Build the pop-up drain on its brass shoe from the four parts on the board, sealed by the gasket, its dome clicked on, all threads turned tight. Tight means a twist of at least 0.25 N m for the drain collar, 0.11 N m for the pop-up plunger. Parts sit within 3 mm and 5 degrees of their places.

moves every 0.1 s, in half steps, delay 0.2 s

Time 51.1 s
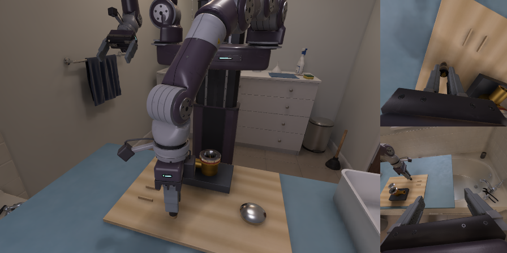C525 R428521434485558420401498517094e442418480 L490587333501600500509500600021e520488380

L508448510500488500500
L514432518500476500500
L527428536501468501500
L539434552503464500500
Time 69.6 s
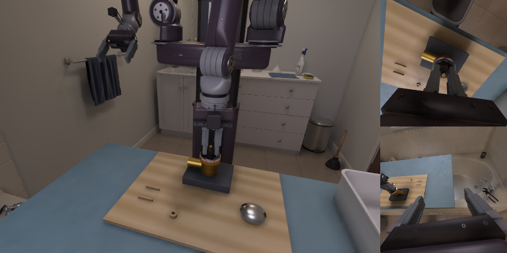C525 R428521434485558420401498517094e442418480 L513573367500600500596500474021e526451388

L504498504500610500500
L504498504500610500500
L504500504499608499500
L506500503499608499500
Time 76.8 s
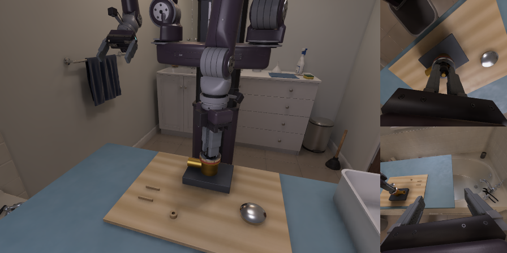C525 R428521433485558420401498517094e442418480 L512573367499600500525500403021e527451389

L504498501499610499500
L504498501499608499500
L504498501499610499500
L504498501499610499500
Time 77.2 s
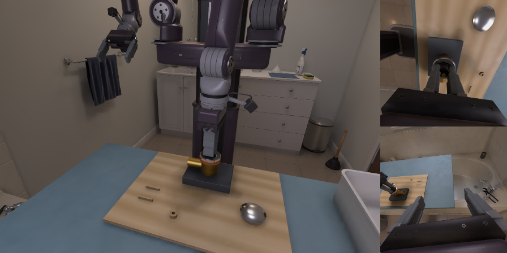C525 R428521434485558420401498517094e442418480 L512573367500600500446500416021e527451389

L504498501499608499500
L504498501500608500500
L504498501500610500500
L503498500499602501500
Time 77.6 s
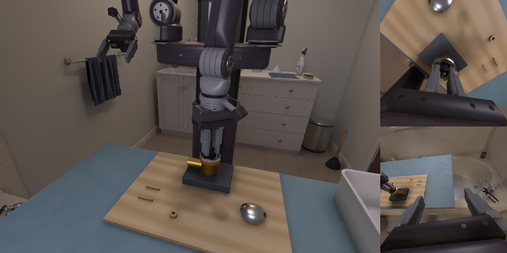C525 R428521434485558420401498517094e442418480 L513573367500600500404500473021e527451389

L503498500499564501500
hold
hold
hold
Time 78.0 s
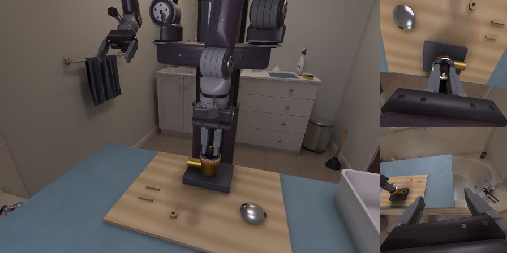C525 R428521434485558420401498517094e442418480 L513573367500600501405500532021e527451389

L503498500500498500511
L503498500500490500500
L503498500499452501500
L503500503499412501500
L501500501500394500500
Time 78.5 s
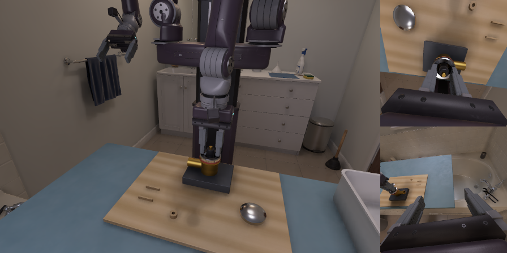C525 R428521434485558420401498517094e442418480 L513573367500600501403500524032e527451389

L501498501500392500500
L501498501500392500500
L501498501501392501500
L501498501501390501500
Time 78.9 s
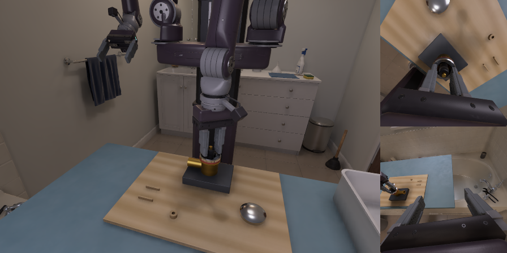C525 R428521434485558420401498517094e442418480 L513573367500600500415500448032e527451389

L501498501500390500500
L501498501500392500500
L501498501500392500500
L501500501501392501500
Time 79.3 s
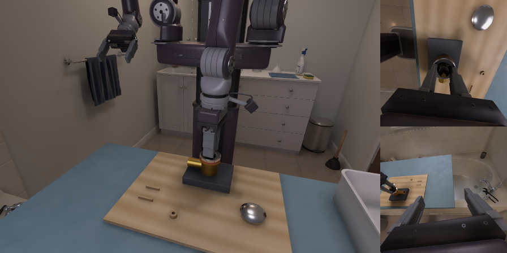C525 R428521434485558420401498517094e442418480 L513573367500600500481500402032e527451389

L501500501501390501500
L503498500500390500500
L503498500500392500500
L501498501501392501500
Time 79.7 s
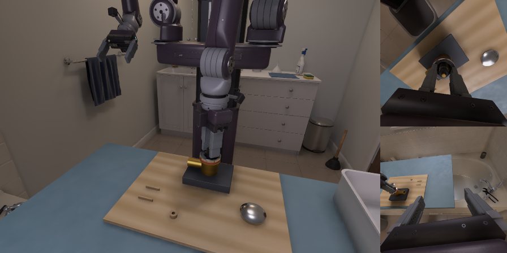C525 R428521434485558420401498517094e442418480 L513573367500600500559500420032e527451389

L503500503501392501500
L501500501500390500500
L501498501500390500500
L501498501499392501500
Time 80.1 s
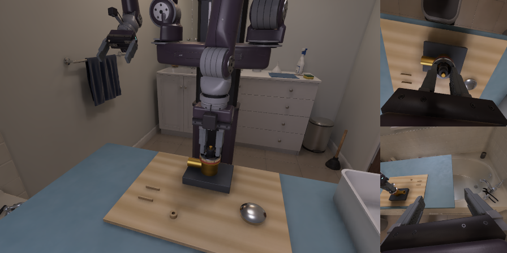C525 R428521434485558420401498517094e442418480 L513573367500600500599500489032e527451389

L501498501499392501500
L501498501501392501500
L501498501501392501500
L503500500500392500500
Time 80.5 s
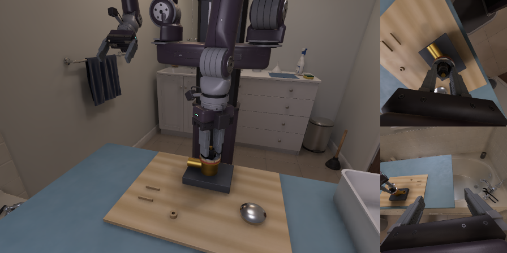C525 R428521434485558420401498517094e442418480 L513573367500600500575500566032e527451389

L504500501500390500500
L501498501500390500500
L501498501500392500500
L501498501499392501500
